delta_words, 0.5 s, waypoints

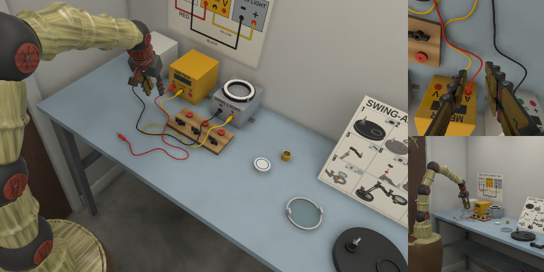R -108 738 876, 14 94 32, -95 3 30, 32. Base. Camera 843, 7 74 67, 100 -9 0

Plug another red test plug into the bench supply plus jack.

R left 53 up 9 near 95 tipaway 9 ccw 26 tipright 18 B500500500
